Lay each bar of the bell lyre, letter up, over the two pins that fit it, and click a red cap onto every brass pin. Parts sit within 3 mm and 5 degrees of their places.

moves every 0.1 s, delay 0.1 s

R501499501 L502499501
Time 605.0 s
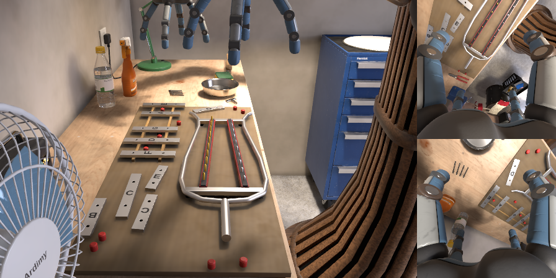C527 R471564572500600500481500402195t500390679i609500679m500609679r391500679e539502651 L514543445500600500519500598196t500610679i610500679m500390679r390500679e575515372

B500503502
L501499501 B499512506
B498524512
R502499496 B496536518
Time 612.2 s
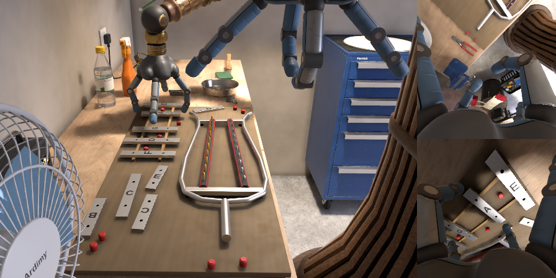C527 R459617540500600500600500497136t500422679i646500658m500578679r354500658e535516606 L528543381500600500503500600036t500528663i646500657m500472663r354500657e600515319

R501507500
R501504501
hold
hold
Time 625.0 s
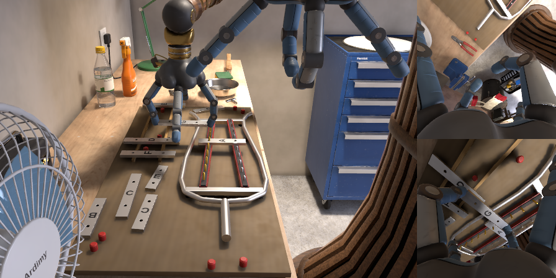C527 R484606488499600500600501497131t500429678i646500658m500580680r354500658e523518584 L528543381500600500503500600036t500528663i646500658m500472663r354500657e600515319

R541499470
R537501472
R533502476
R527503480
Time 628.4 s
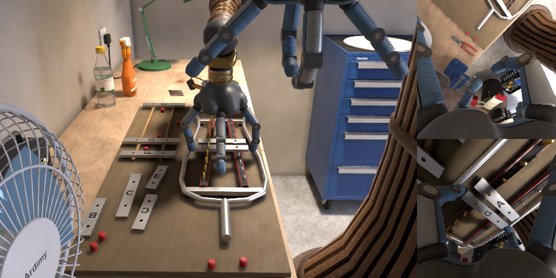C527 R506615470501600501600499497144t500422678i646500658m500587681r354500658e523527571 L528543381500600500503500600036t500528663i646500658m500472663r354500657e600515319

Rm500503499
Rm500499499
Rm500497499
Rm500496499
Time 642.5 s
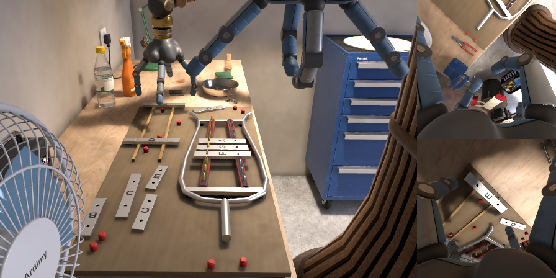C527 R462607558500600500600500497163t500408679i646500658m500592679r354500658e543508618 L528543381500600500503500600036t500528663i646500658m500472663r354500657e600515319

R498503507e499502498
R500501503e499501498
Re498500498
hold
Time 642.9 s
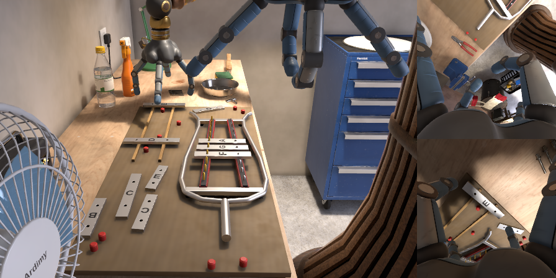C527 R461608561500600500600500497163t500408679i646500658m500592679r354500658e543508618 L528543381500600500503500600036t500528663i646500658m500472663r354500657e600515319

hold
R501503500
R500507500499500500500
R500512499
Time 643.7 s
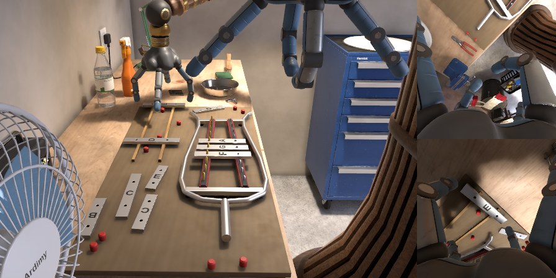C527 R460616561500600499600500498163t500408679i646500658m500592679r354500658e543513616 L528543381500600500503500600036t500528663i646500658m500472663r354500657e600515319

R501508500
R501505500
R501502500
hold
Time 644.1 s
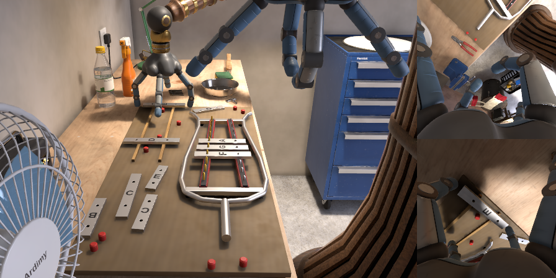C527 R460619561500600499600500498163t500408679i646500658m500592679r354500658e543515615 L528543381500600500503500600036t500528663i646500658m500472663r354500657e600515319

hold
Rt500509500m500483501
hold
Rm500485500
Rt500507500m500485499
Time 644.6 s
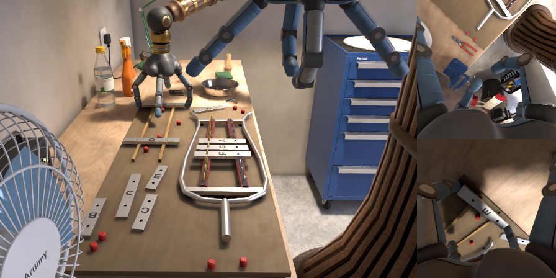C527 R460619560500600499600500498146t500414678i646500658m500580680r354500658e543515615 L528543381500600500503500600036t500528663i646500658m500472663r354500657e600515319

Rt500513499m500482499
Rt500517499m500482499
Rt500522499
Rt500524500
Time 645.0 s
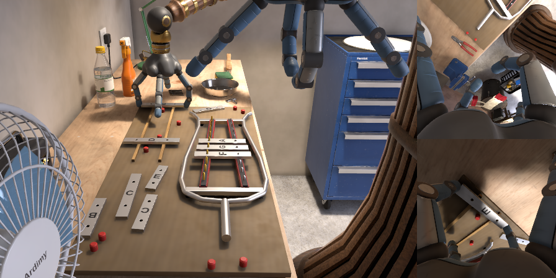C527 R460619561500600499600500498144t500416678i646500658m500579679r354500658e543515615 L528543381500600500503500600036t500528663i646500658m500472663r354500657e600515319

Rt500524501m500482500
hold
R501500501
hold
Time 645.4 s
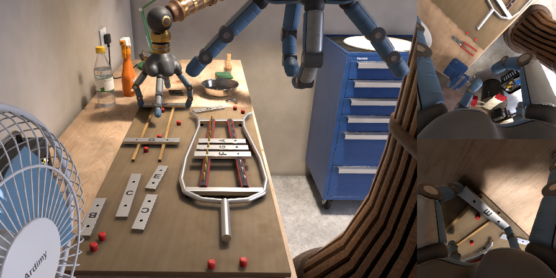C527 R460619560499600499600501498143t500422680i646500658m500585679r354500658e543515615 L528543381500600500503500600036t500528663i646500658m500472663r354500657e600515319

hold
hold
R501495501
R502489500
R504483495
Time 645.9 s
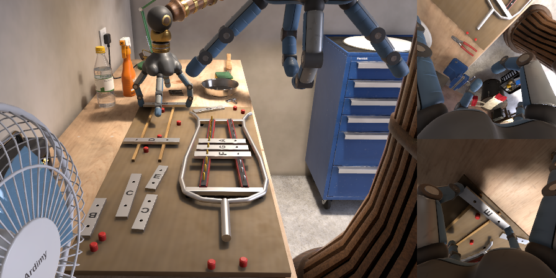C527 R460617561499600499600501498143t500423680i646500658m500586679r354500658e543514616 L528543381500600500503500600036t500528663i646500658m500472663r354500657e600515319

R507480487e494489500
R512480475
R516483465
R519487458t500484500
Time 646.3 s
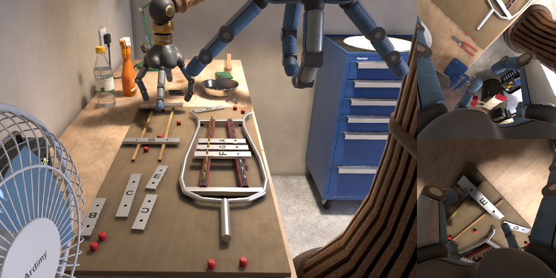C527 R464609550499600500600501497106t500439679i646500658m500565679r354500658e542510616 L528543381500600500503500600036t500528663i646500658m500472663r354500657e600515319

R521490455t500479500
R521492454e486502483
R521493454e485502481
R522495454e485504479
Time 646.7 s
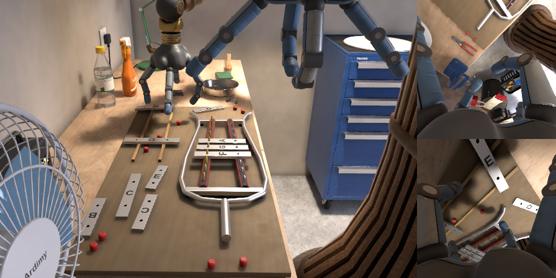C527 R473606530499600500600501497124t500419679i646500658m500562679r354500658e536511610 L528543381500600500503500600036t500528663i646500658m500472663r354500657e600515319

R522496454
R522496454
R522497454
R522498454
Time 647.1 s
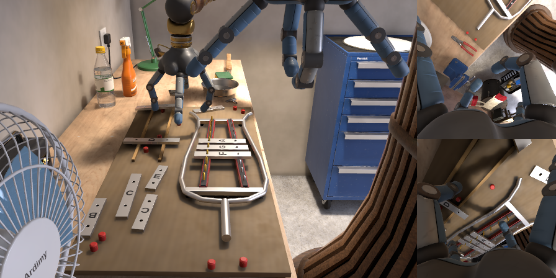C527 R482604509499600500600501497124t500418679i646500658m500562679r354500658e530514600 L528543381500600500503500600036t500528663i646500658m500472663r354500657e600515319

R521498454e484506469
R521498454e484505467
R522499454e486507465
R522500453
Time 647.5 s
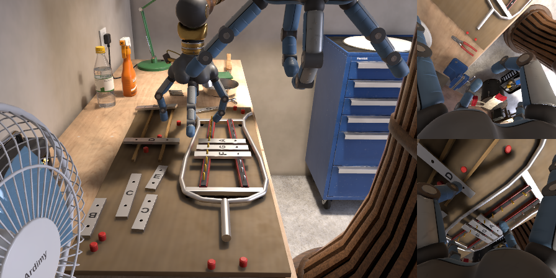C527 R490604488499600500600501497124t500418679i646500658m500562679r354500658e524517586 L528543381500600500503500600036t500528663i646500658m500472663r354500657e600515319

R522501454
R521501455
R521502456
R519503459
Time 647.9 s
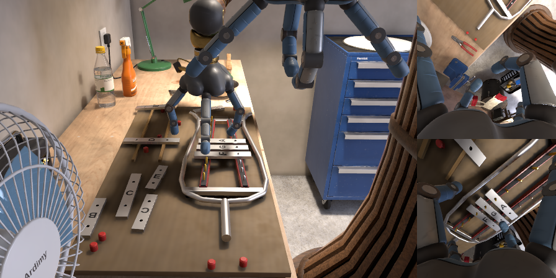C527 R499605468500600500600500497124t500418679i646500658m500562679r354500658e519521569 L528543381500600500503500600036t500528663i646500658m500472663r354500657e600515319

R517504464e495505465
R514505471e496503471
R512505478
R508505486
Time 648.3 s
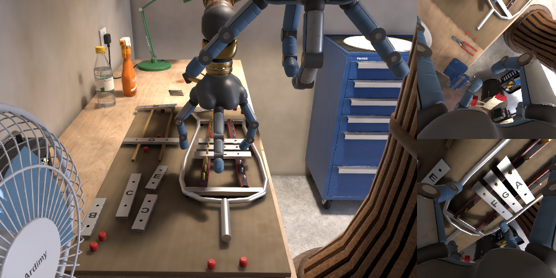C527 R505607454500600500600500497124t500418679i646500658m500562679r354500658e518523557 L528543381500600500503500600036t500528663i646500658m500472663r354500657e600515319

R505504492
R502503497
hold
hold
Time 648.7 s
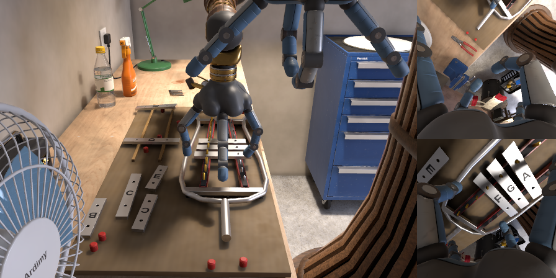C527 R506609451500600500600500498124t500418679i646500658m500562679r354500658e518524554 L528543381500600500503500600036t500528663i646500658m500472663r354500657e600515319

hold
R499497506t500505500m500514500
R496496512500501499500t500499500m500520500
R491495520t500493500m500522500
R487495527500501499500t500488500m500518499
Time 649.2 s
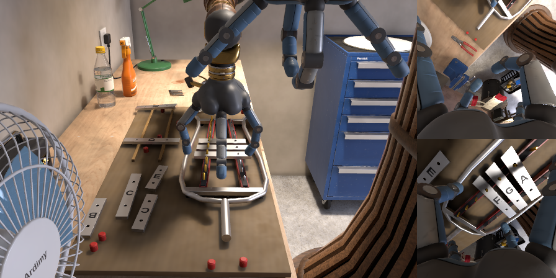C527 R504608454500600500600500497139t500419679i646500658m500577680r354500658e518523559 L528543381500600500503500600036t500528663i646500658m500472663r354500657e600515319

R483496535500502499500
R480497541500503498500
R478497544500503498500e505492533
R477497546500502498500
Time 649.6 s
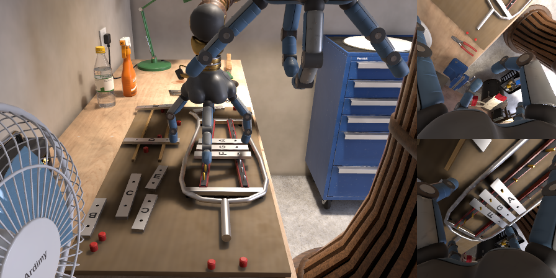C527 R496607470502600499600497494162t500409679i646500658m500591679r354500658e521521573 L528543381500600500503500600036t500528663i646500658m500472663r354500657e600515319

R477497547500502498500
R477497547500503498500
R477497547500503498500
R477498547500503499500e508491526
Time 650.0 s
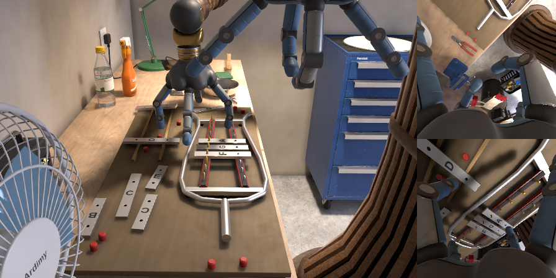C527 R486606490505600498599494490163t500409679i646500658m500591679r354500658e525519588 L528543381500600500503500600036t500528663i646500658m500472663r354500657e600515319

R477498546501503499500
R477499546501502498500
R477499546500502498500
R477499547500503499500
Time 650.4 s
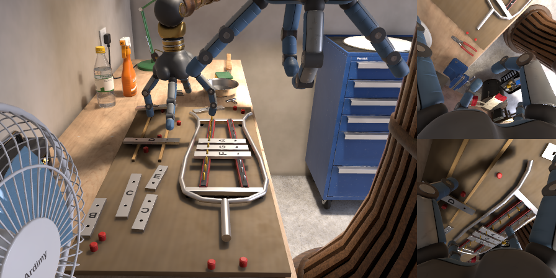C527 R476605511508600498599492487163t500409679i646500658m500591679r354500658e529516598 L528543381500600500503500600036t500528663i646500658m500472663r354500657e600515319

R477499547500503499500e506493515
R477499547500503498500e504492512
R477500546500503498500e503493509
R477500545500502499500
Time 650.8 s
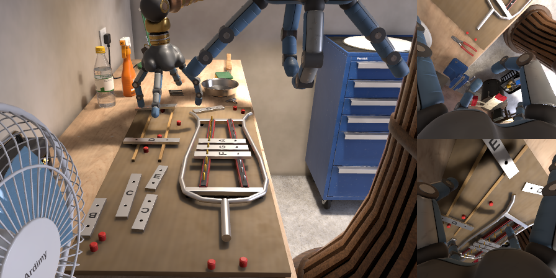C527 R466605531511599497598489482163t500409679i646500658m500591679r354500658e532513604 L528543381500600500503500600036t500528663i646500658m500472663r354500657e600515319

R479501541500502499500
R482502537500502499500
R486502530500502499500
R489502524
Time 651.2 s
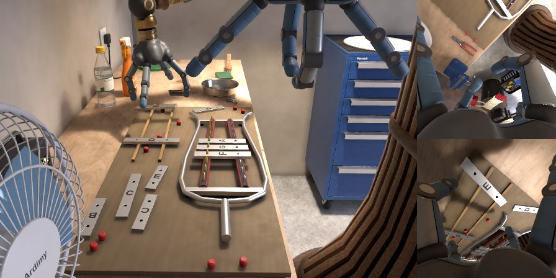C527 R457606548513599496597486480163t500409679i646500658m500591679r354500658e533512606 L528543381500600500503500600036t500528663i646500658m500472663r354500657e600515319

R493503517
R496504511
hold
hold
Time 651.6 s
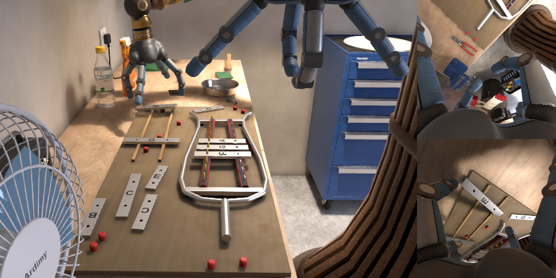C527 R454608555514599496597486479163t500409679i646500658m500591679r354500658e534512606 L528543381500600500503500600036t500528663i646500658m500472663r354500657e600515319

R501499500500501500500
hold
hold
R501503501e497499496
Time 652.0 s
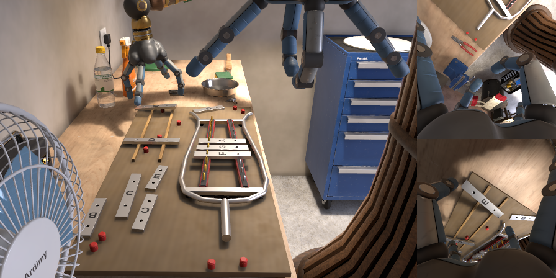C527 R454608555514599496596486478163t500409679i646500658m500591679r354500658e534512606 L528543381500600500503500600036t500528663i646500658m500472663r354500657e600515319

R501508500
R501512500
R501515501
R501515501501500501500
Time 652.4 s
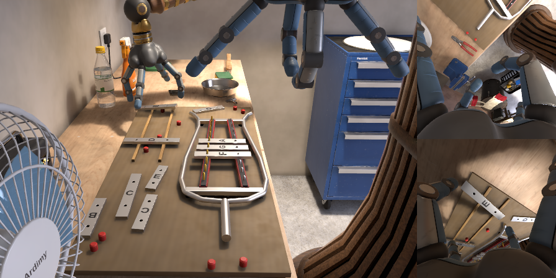C527 R454612554514599496596485478163t500409679i646500658m500591679r354500658e533514604 L528543381500600500503500600036t500528663i646500658m500472663r354500657e600515319

R501514500
R501511500
R501508501
R501505501
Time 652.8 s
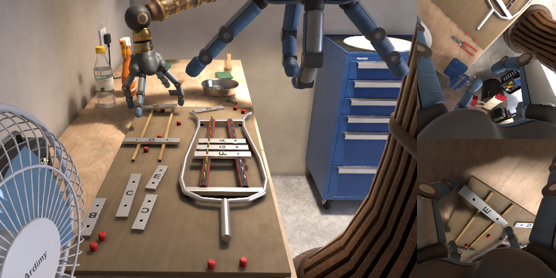C527 R453618554514599497597486478163t500409679i646500658m500591679r354500658e533517602 L528543381500600500503500600036t500528663i646500658m500472663r354500657e600515319

R501503501
hold
hold
hold
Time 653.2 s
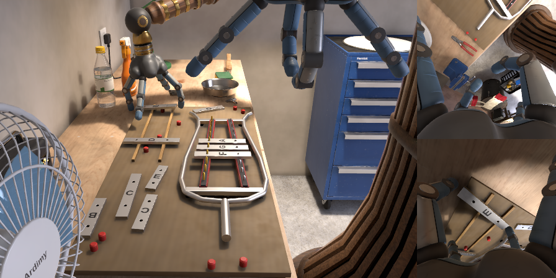C527 R453619554513599497597486478163t500409679i646500658m500591679r354500658e533517602 L528543381500600500503500600036t500528663i646500658m500472663r354500657e600515319

Rt500509500m500482502
hold
Rm500485501
Rt500506499m500487499
Rt500511499m500485500
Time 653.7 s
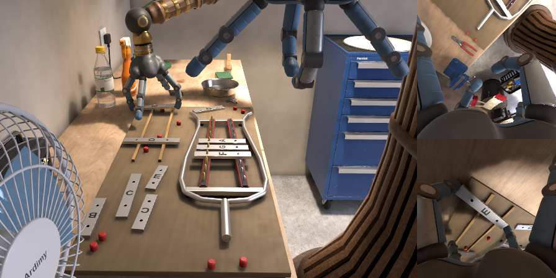C527 R453619554513599497597486478146t500414679i646500658m500579680r354500658e533517602 L528543381500600500503500600036t500528663i646500658m500472663r354500657e600515319

Rt500515499m500486500
Rt500520499
Rt500521499
Rt500521500
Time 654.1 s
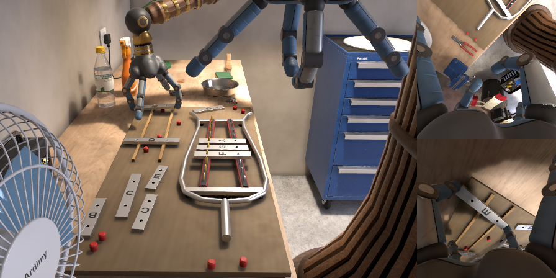C527 R453619554513599497597486478144t500418678i646500658m500582680r354500658e533518602 L528543381500600500503500600036t500528663i646500658m500472663r354500657e600515319

hold
hold
R501494501
R501488500
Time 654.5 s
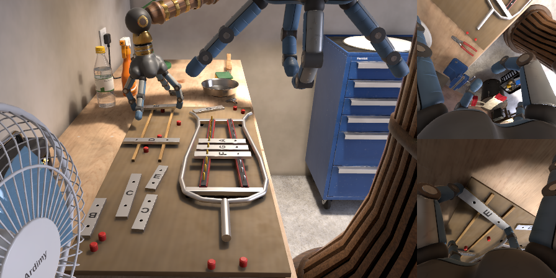C527 R453619554513599497597486478144t500422679i646500658m500586680r354500658e533517602 L528543381500600500503500600036t500528663i646500658m500472663r354500657e600515319

R502480500e497489504
R504475496e497487505
R510477484500499500500e498491503
R518484469500498501500e498497499
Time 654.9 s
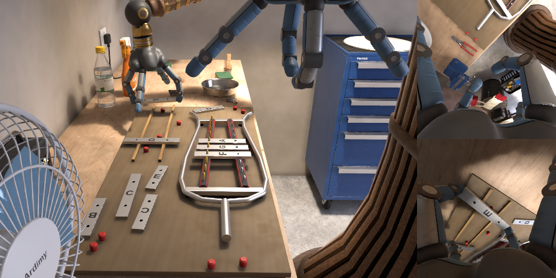C527 R454610553513599497597487478144t500422679i646500658m500586680r354500658e533513605 L528543381500600500503500600036t500528663i646500658m500472663r354500657e600515319

R523489460500497501500e497500496
R525492456500497501500e495502492
R525494455500497501500e494503489
R525495455500498501500e493504487
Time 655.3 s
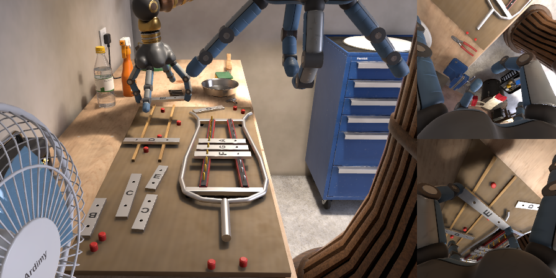C527 R463606535511599498598489482144t500422679i646500658m500586680r354500658e532513603 L528543381500600500503500600036t500528663i646500658m500472663r354500657e600515319

R525496456500498501500e492505485
R525497456500497501500e492506483
R525497455500497502500e491505481
R526498455499497502500e490505479
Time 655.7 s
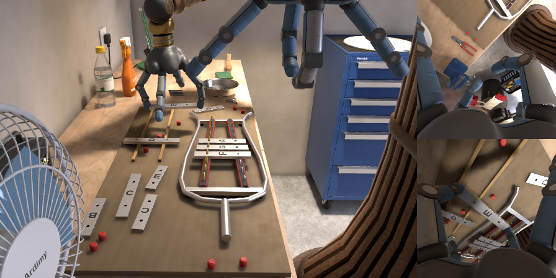C527 R474605515508600499599492485144t500422679i646500658m500586680r354500658e529515597 L528543381500600500503500600036t500528663i646500658m500472663r354500657e600515319

R526498455499497501500
R525499456500497501500
R525499456500498501500
R525499456499498502500
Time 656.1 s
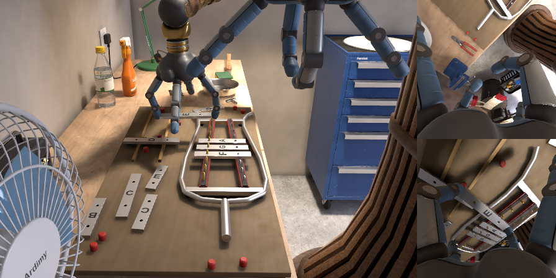C527 R484605494506600500599494489144t500422679i646500658m500586680r354500658e524518586 L528543381500600500503500600036t500528663i646500658m500472663r354500657e600515319

R526500456499497502500e490505470
R526501456500497502500e489504465
R525501456500497502500e490505463
R525501457e492506463
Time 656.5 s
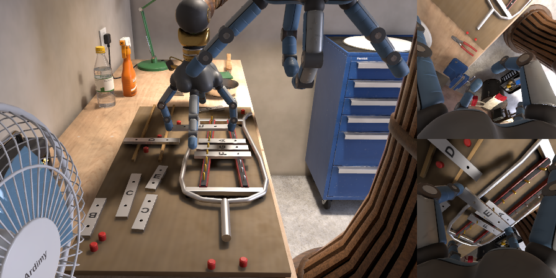C527 R494605474503600500600497493144t500422679i646500658m500586680r354500658e520520572 L528543381500600500503500600036t500528663i646500658m500472663r354500657e600515319

R522501461499498501500
R519502466499498502500
R516503473499498502500
R514503479
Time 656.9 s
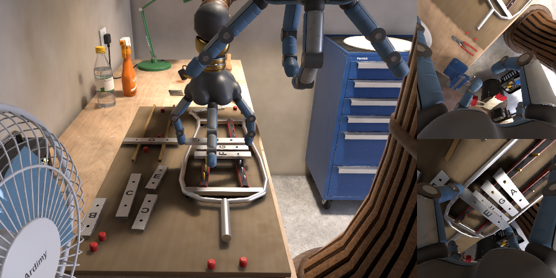C527 R503606457501600500600499496144t500422679i646500658m500586680r354500658e518522559 L528543381500600500503500600036t500528663i646500658m500472663r354500657e600515319

R510503485
R506503491500499500500
R503501497
hold
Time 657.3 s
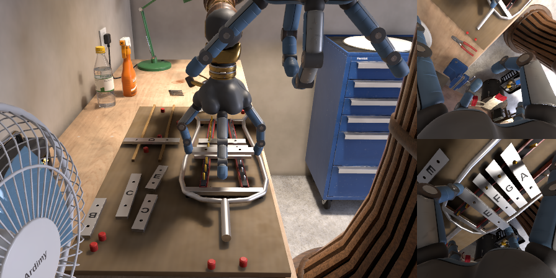C527 R506608451500600501600500498144t500422679i646500658m500586680r354500658e518523554 L528543381500600500503500600036t500528663i646500658m500472663r354500657e600515319

hold
hold
hold
R501503502499500501500
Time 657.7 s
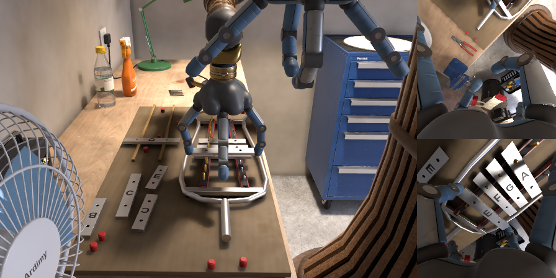C527 R506608451500600500600500498144t500422679i646500658m500586680r354500658e518523554 L528543381500600500503500600036t500528663i646500658m500472663r354500657e600515319

R501506502499501501500
R501506502
R501505502
R501505501
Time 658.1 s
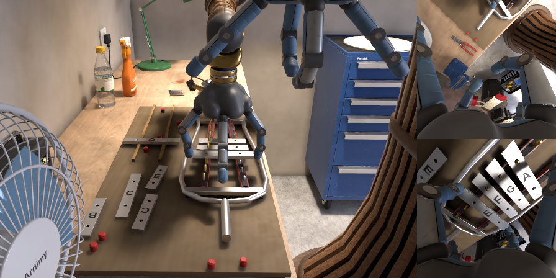C527 R506611452499600500600501497144t500422679i646500658m500586680r354500658e518525555 L528543381500600500503500600036t500528663i646500658m500472663r354500657e600515319

R501505501
R501506501
R501506501
R501505501
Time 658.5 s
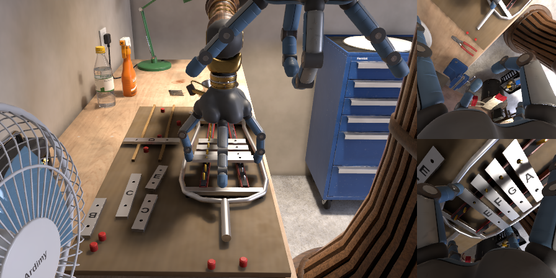C527 R506614452500600500600500497144t500422679i646500658m500586680r354500658e519526554 L528543381500600500503500600036t500528663i646500658m500472663r354500657e600515319

R501504501
R501503501
hold
R501500501
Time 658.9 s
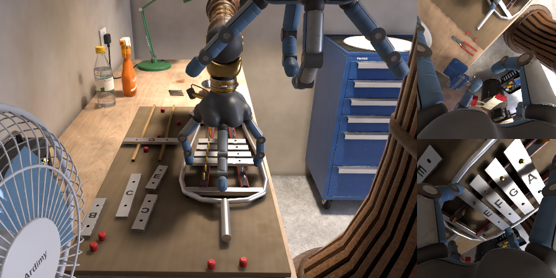C527 R506615452500600500600500497144t500422679i646500658m500586680r354500658e520527554 L528543381500600500503500600036t500528663i646500658m500472663r354500657e600515319

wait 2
Rt500496500m500484500
Rt500499500m500495500
Rm500501500
Rt500502500m500503500
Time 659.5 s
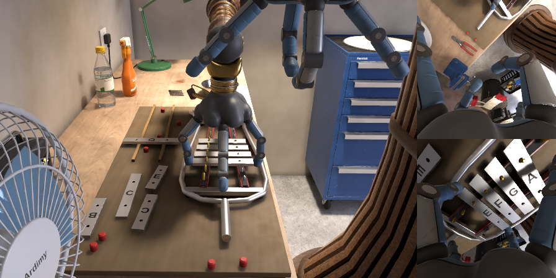C527 R506615452500600500600500497146t500419679i646500658m500585680r354500658e520527554 L528543381500600500503500600036t500528663i646500658m500472663r354500657e600515319

Rt500501500m500502500
Rt500498500m500502500
Rt500492500m500506500
Rt500485500m500512500
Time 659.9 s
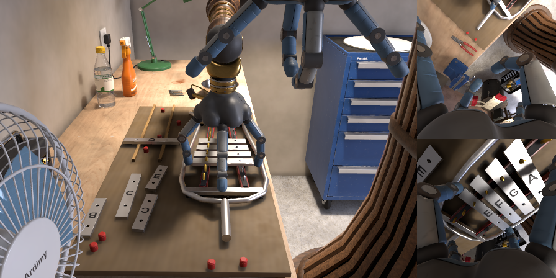C527 R506616452500600500600500497151t500419679i646500658m500589680r354500658e520527554 L528543381500600500503500600036t500528663i646500658m500472663r354500657e600515319

Rm500509499
Rt500493500m500504499
Rm500503499
Rt500499500m500500499
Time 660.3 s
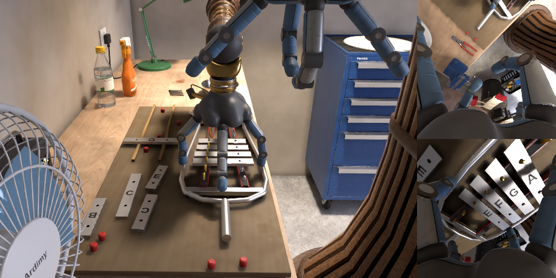C527 R506616452500600500600500497173t500405679i646500658m500598679r354500658e520527554 L528543381500600500503500600036t500528663i646500658m500472663r354500657e600515319

Rm500499500
Rm500498500
Rm500498500
R501498501
R501496501
R501492501
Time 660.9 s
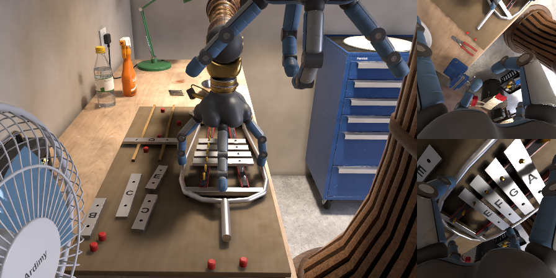C527 R506615452500600500600500497172t500404679i646500658m500596679r354500658e520527554 L528543381500600500503500600036t500528663i646500658m500472663r354500657e600515319

R500488502e495491499
R494485506e494488502
R487483512e496490508
R478485519e497490513
